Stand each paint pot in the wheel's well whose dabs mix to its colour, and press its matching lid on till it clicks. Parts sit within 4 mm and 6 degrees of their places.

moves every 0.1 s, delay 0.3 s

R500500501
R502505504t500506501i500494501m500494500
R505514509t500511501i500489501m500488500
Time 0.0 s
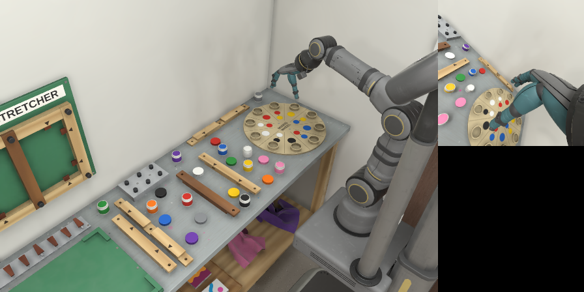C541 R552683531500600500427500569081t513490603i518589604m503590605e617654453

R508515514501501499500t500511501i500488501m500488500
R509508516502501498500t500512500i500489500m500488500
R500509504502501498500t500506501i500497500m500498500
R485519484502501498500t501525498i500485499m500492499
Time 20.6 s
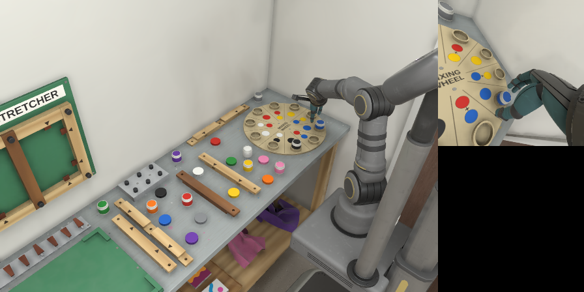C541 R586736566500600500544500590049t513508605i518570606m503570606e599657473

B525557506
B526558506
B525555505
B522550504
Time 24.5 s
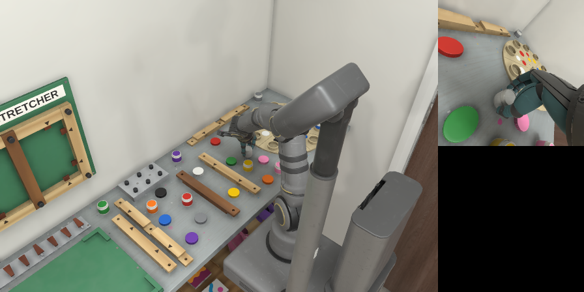C541 R523752534500600500545500589036t513514605i518563606m503561606e544658454

R500494501i500494500
R501483501t500506499i500498499m501497498
R503470507t501514497i500495498m501495498
R506459516t502521495i500492497m501493498
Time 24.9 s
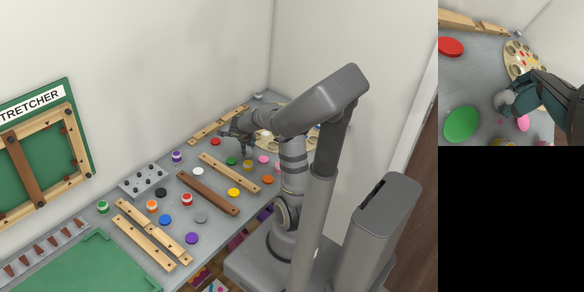C541 R523751534500600500545500589032t513513605i518558606m503558606e544658454

R512461530i499490497
R518473544m500492498
R521491552i499489497
R522508553
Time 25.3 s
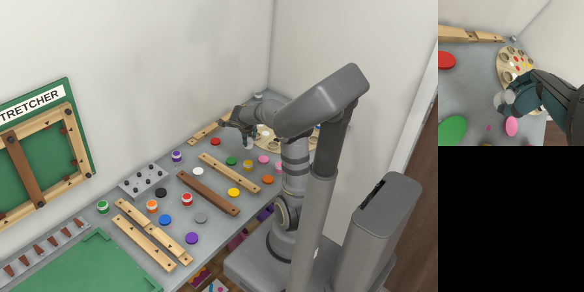C541 R525739539500600500545500589029t513516604i518558605m504558605e546657452

R517519542
R510526524
R504523509
hold
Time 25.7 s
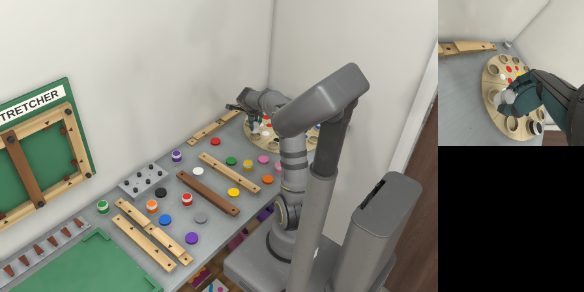C541 R532739557500600499545501589029t513516604i518558605m503558606e546662464

R499505500
hold
hold
hold
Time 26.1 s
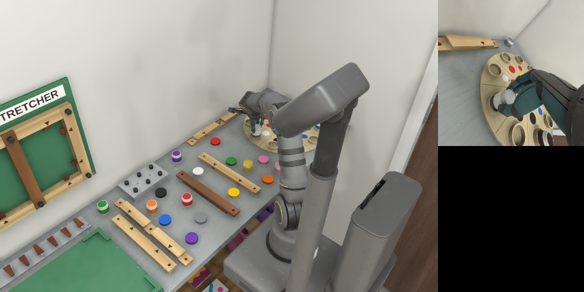C541 R533745559500600500545500589029t513516604i518558605m503558606e545664467

R500501500
R501503500
R501505500
R501506501
R500506501
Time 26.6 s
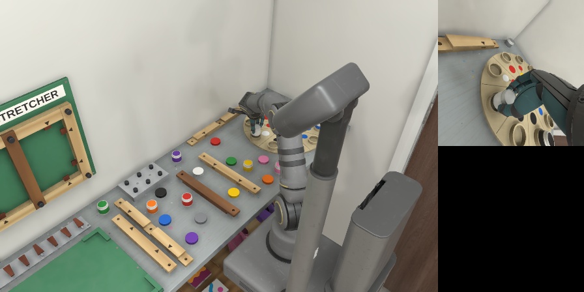C541 R533746559500600500545500589029t513516604i518558605m503558606e545664468

R500506500
R500507500
R500508500
R500507500t500518496i500490497
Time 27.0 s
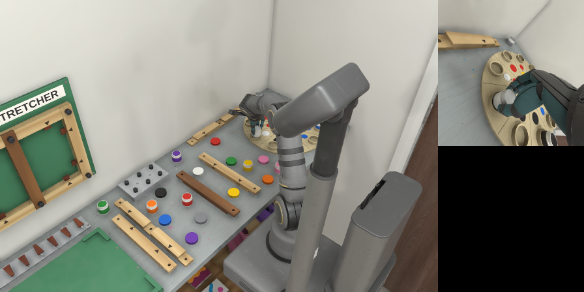C541 R533748559500600500545500589029t514516604i518558605m503557606e544665468

R500505500t500509499i500495499m500497499
Rt500499500i499500500m500501500
Ri500501500
Rt500499500i500502500m500502500
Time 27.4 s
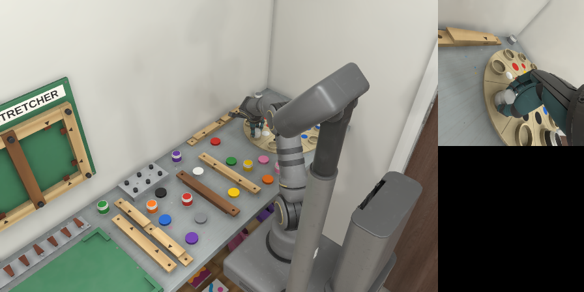C541 R533750559500600500545500589029t514516604i518558605m503557605e544665469

Rt500498500i500502500m500502500
Rt500497500i500503500m500504500
Rt500494500i500508500m500509500
Rt499496500
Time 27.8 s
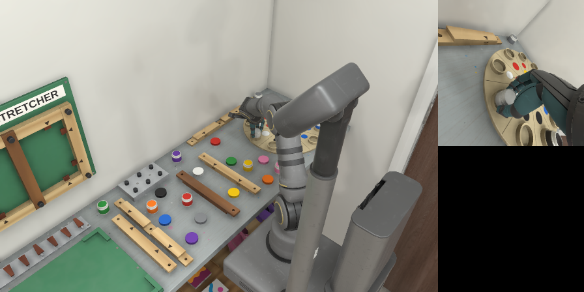C541 R533751559500600500545500589034t514513604i518560605m503559606e544665469

Rt499499500
hold
hold
R498488500500499500500t500501500
